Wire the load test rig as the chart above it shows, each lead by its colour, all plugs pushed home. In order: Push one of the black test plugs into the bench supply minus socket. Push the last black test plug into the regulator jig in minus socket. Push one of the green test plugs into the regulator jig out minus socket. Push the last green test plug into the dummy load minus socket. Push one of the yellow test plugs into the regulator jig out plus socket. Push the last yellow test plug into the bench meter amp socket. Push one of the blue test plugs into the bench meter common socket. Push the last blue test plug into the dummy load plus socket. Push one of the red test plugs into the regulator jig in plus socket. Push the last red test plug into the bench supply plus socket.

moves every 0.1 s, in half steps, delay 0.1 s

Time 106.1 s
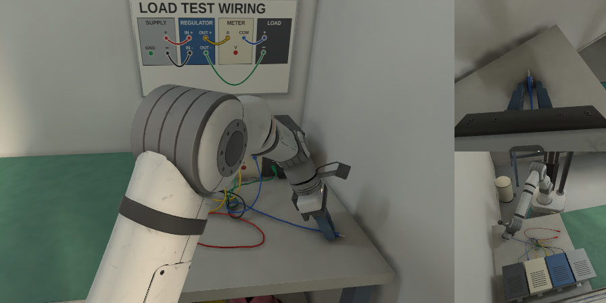C526 R562618378547586482463500407017e490530317

R503508503500498500500
hold
hold
hold
R499488508502494501500
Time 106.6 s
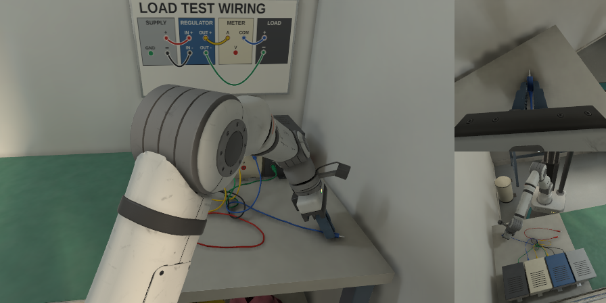C526 R562618378547586482464500407010e490530317

R496466516500486500500
R488444532500464500500
R477438549500442500500
R469448563502426501500
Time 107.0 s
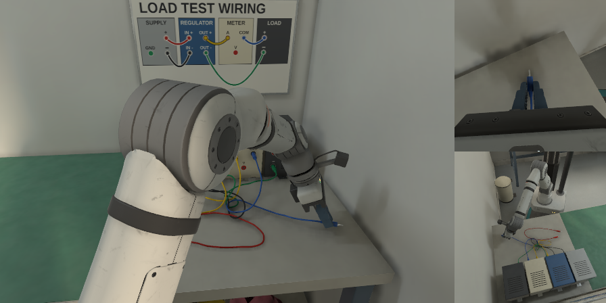C526 R561611382549587490480500402010e488528315

R465460568500420500500
R466470571500418500500
R466476571500418500500
R469480569502418501500
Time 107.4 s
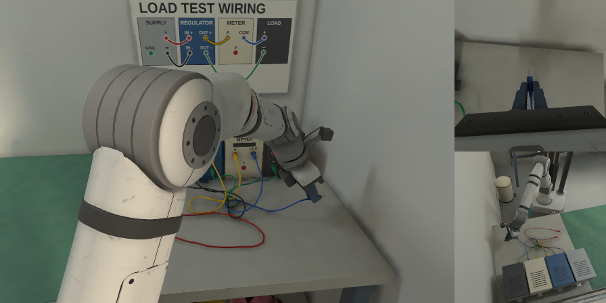C526 R554603396547587517534500406010e484523310

R468484567500418500500
R469486569500418500500
R466488571500418500500
R467490573500418500500
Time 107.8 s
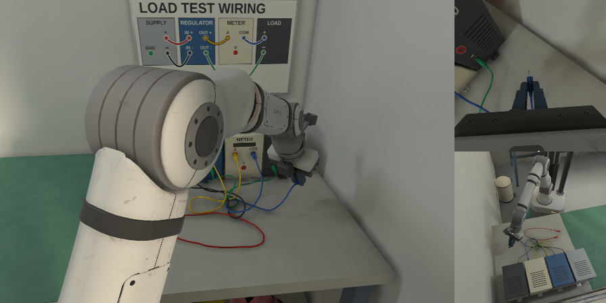C526 R548600410531587539579500439010e484523310

R467490573500418500500
R468492571500426500500
R472494566502436501500
R476494555502450501500
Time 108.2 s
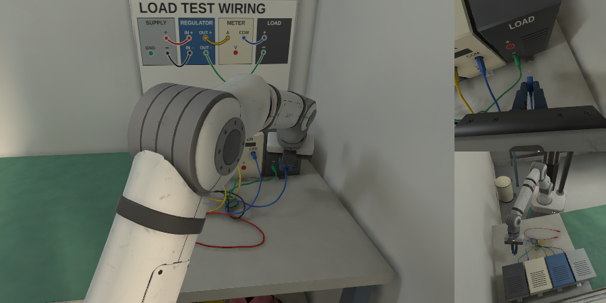C526 R541598425506587549599500488010e490529317

R483498543502464501500
R491498524500480500500
hold
R500498500
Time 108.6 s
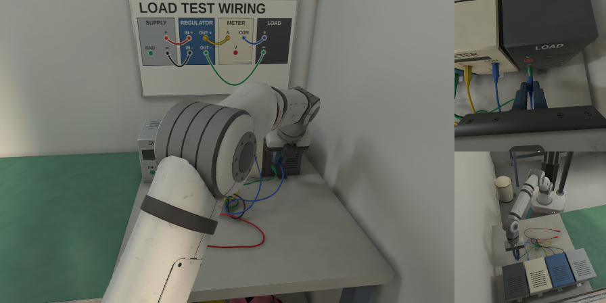C526 R539598432495587550600500510010e494536324

hold
hold
R500500506
R499498514
R498500521
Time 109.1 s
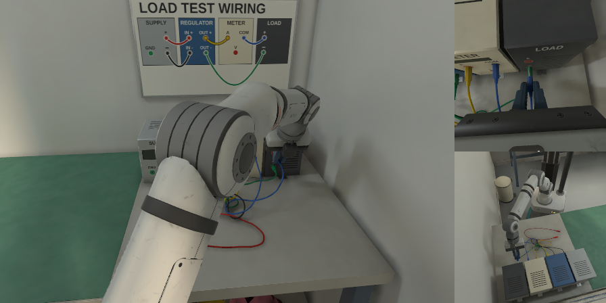C526 R538598433495587550600500510010e494536325

R500500523
R500500523
R497500525
R496500526
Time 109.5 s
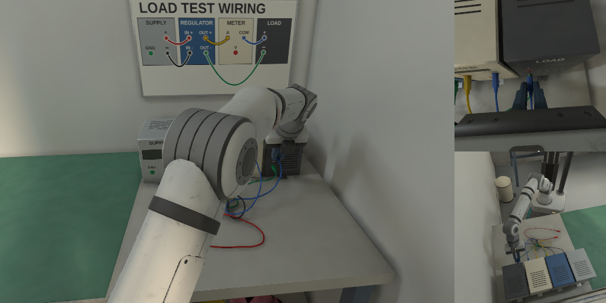C526 R538598437495587549600500510010e495539328

R497500529
R496500526
R496500526
R497500525
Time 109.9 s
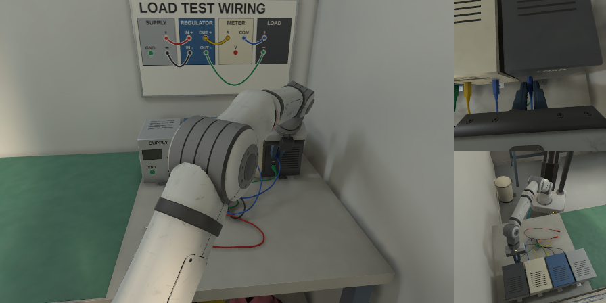C526 R538597440495588548600500510010e495543332

hold
hold
R498500510
R499500497
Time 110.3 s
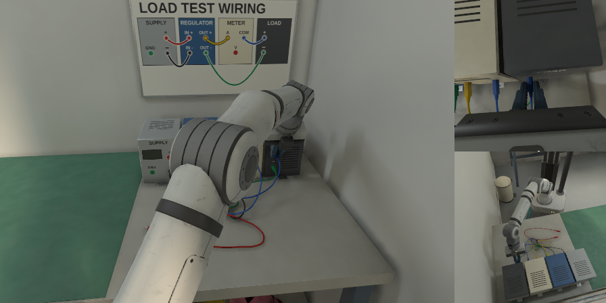C526 R538597440495588547600500510010e496544333

R500500496
R500500496
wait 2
R500500496500500500512
hold
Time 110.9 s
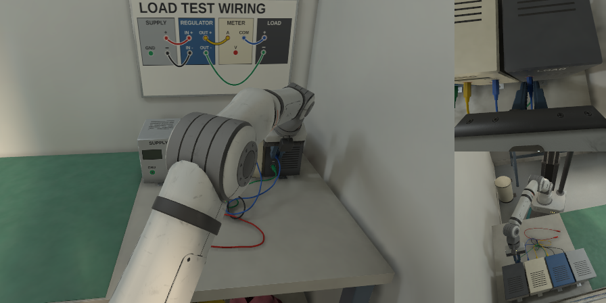C526 R538598440495587550600500510010e495541330

hold
hold
hold
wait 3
R498482489500496500500
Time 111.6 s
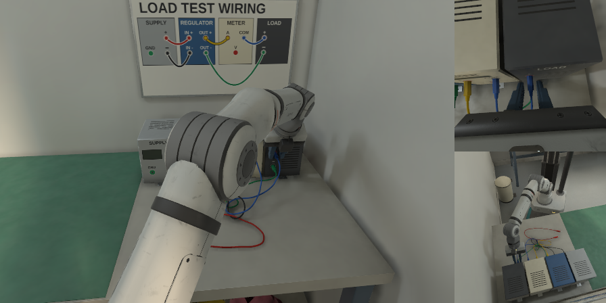C526 R538598439495587550600500510022e495541330

R490464475500492500500
R467452453500474500500
R441458436500456500500
R417474427500438500500
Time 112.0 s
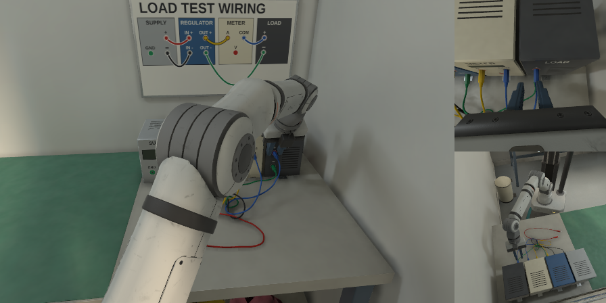C526 R534591433490587549598500521022e493537326

R402488426500428500500
R396504430497422501500
R397512434497420501500
R397518439499420502500
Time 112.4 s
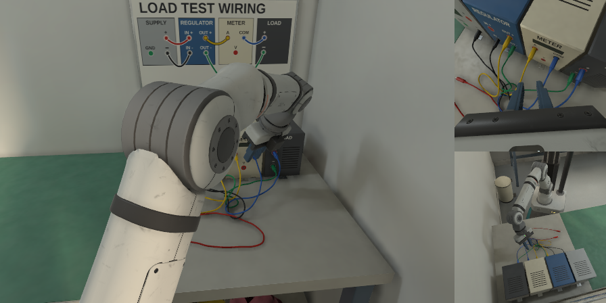C526 R515589419468587538576500565022e488529317

R396522441499420502500
R395526440500420500500
R392534441498420499500
R391538443498424499500
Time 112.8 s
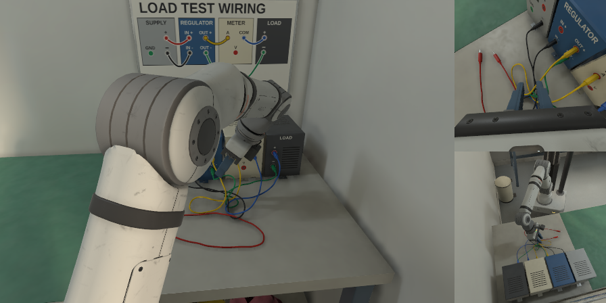C526 R494594407453587516531499595022e483526316

R394540446497432501500
R405542452499450502500
R421542461500468500500
R444538474500486500500
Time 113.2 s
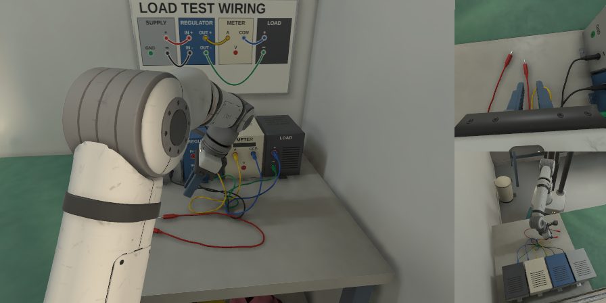C526 R474603397450587495489500599022e476525316

R462532483
R479520492
R493508497
hold
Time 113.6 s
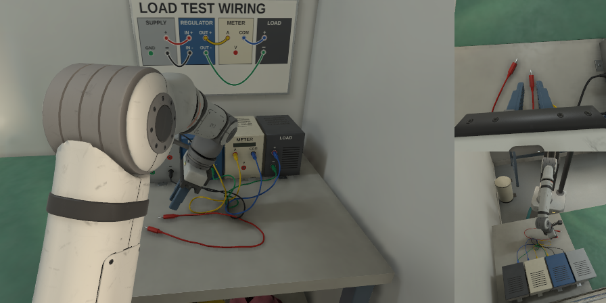C526 R466608394451587493486500599022e473524315

hold
hold
R496514500
R490528503500502500500
R487542501
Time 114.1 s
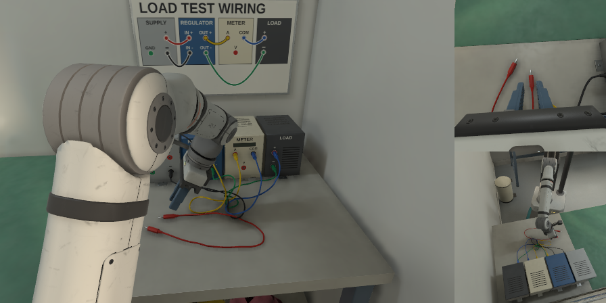C526 R466609394451587493486500599022e473524316

R487544499
R492536499
R496526500
R498514499
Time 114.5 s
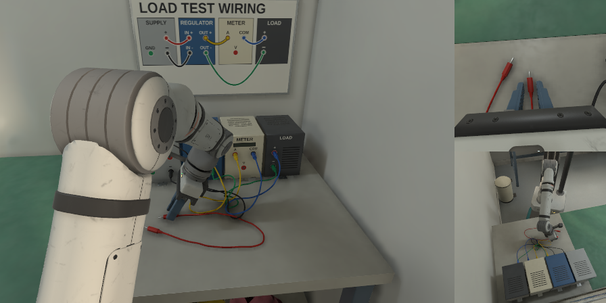C526 R464617394450587493487500599022e472525318

hold
R498506499500500500478
hold
hold
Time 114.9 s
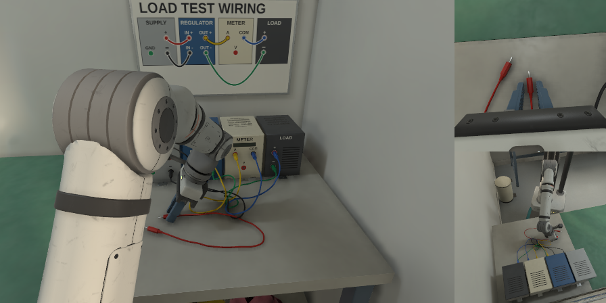C526 R464618395450587494487500599022e472526318

hold
hold
hold
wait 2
R499486502498506499500
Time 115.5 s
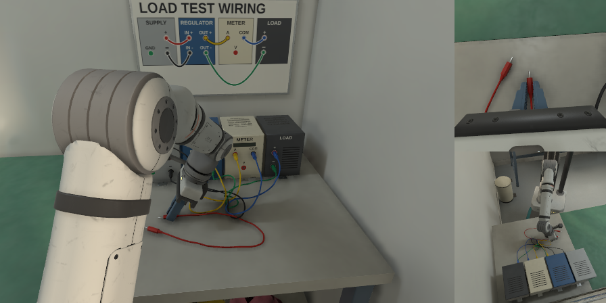C526 R464618394450587494487500599010e472526318

R499464502498514499500
R502438505500532500500
R505426510502552501500
R510426519500566500500
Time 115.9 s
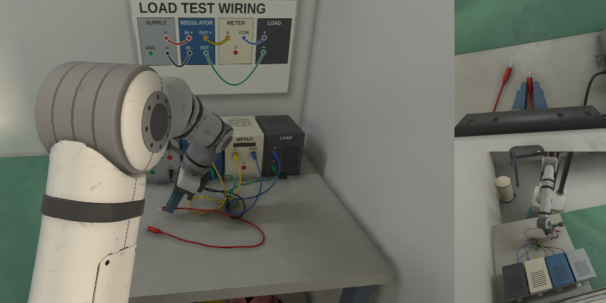C526 R464610395450587501502500600010e472523314

R513432527500574500500
R517444539500576500500
R522454549500576500500
R525472557500576500500
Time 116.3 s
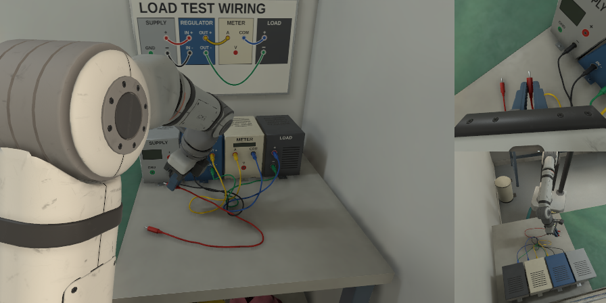C526 R467597401457587525550500586010e469518303

R527486562501578498500
R527500564503576499500
R526506566502574501500
R526512561502566501500
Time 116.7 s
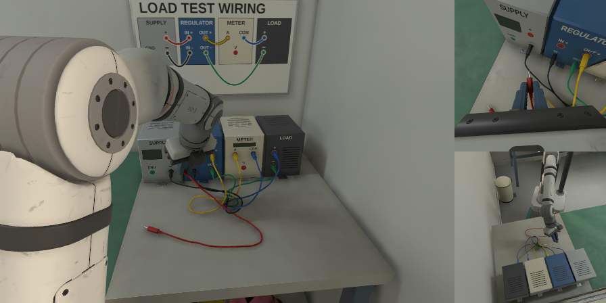C526 R472595414475587543587500549010e467517302

R521512555500556500500
R514510546500544500500
R509508538500532500500
R502504522500518500500
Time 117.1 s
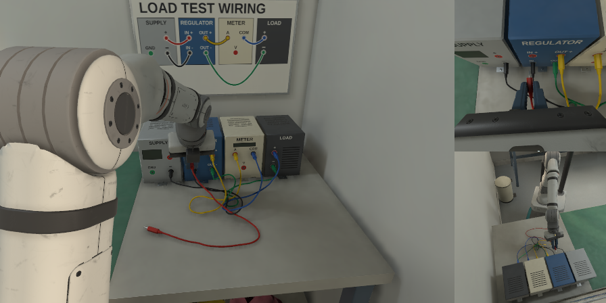C526 R476597424492587549599500515010e466519307

hold
R500498500
hold
hold
R503498510
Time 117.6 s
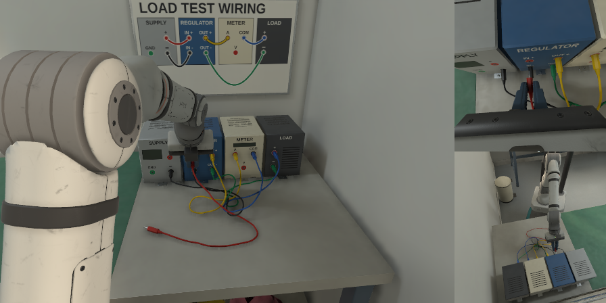C526 R477598426495587550600500510010e466520310

R504498519
R501500524
R498502523
R498500523
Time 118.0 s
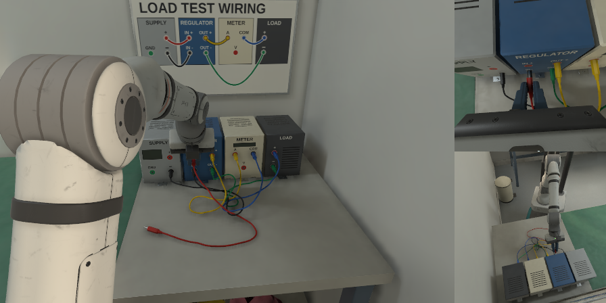C526 R477598429495587549600500510010e466521312

R497500525
R497500525
R498500527
R498500527
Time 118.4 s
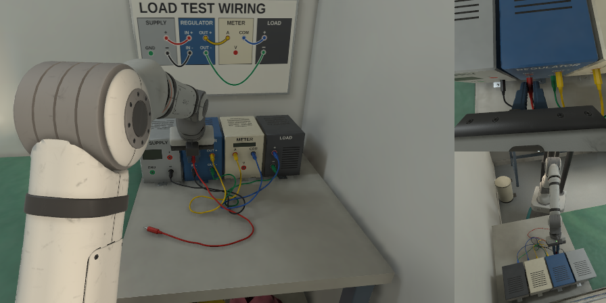C526 R477598433495587549600500510010e466524316

R498500527
hold
R497500525
hold
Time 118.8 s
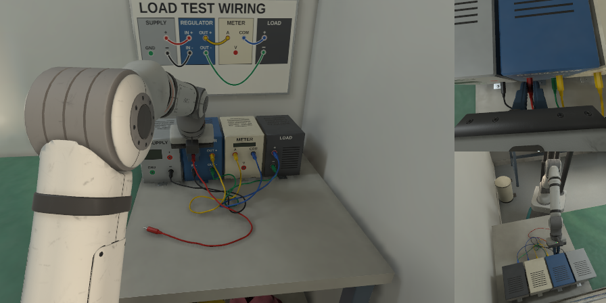C526 R476598435495588547599501510010e467525319

hold
R500500511
R501500498
R501500496
hold
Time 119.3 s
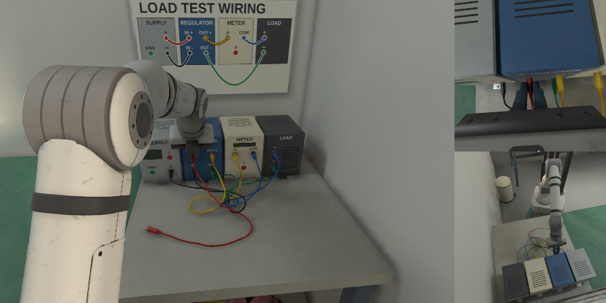C526 R476598435495587548600500510010e466524317

R501498496
hold
hold
R501498496500502500512
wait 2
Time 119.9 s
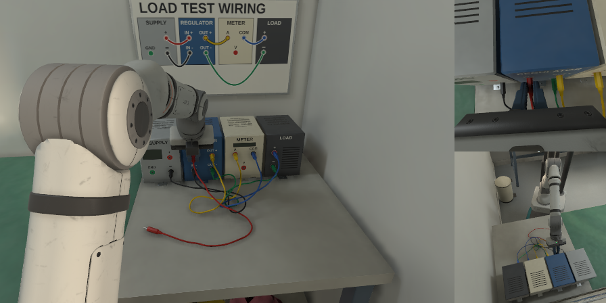C526 R476598435495587550600500510010e466524317

hold
hold
hold
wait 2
R499486487
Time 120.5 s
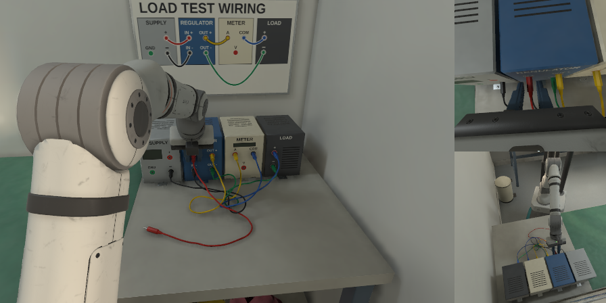C526 R477598434495587550600500509022e466524316

R498472471500498500500
R492464443501490498500
R484472421500478500500
R474490400500460500500
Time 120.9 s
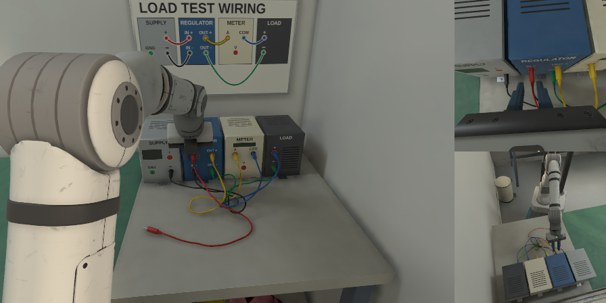C526 R475593427494587550599500514022e466521311

R469508392500442500500
R466526393498430499500
R465532396498426499500
R464538400497428501500
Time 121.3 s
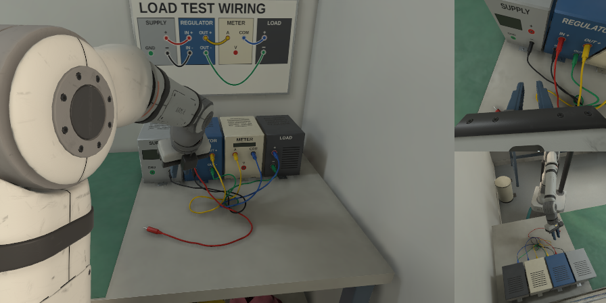C526 R469595406475587543586499551022e465515296

R465542403499430502500
R467544412499436502500
R472540423500446500500
R478534440498462499500
